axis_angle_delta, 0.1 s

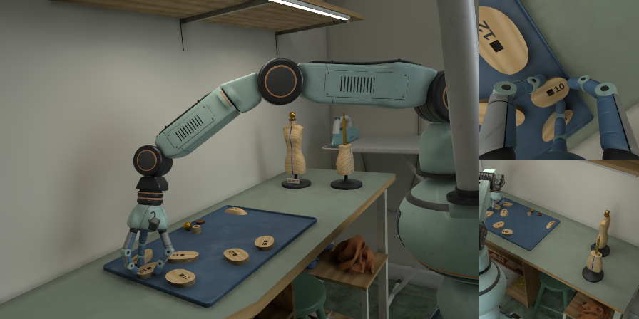R 553 442 27, 0 28 -96, 89 44 13, 43, tips 0 -32 146, 21 12 145, -26 18 146. Base. Camera -129 949 419, 58 -79 -19, -81 -58 -9

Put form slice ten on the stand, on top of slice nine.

position: 0.0 0.0 0.0; gripper: 2.7; thumb: 0.0 0.7 -0.2; index: -0.1 -0.1 0.0; middle: 0.6 -0.8 -0.1
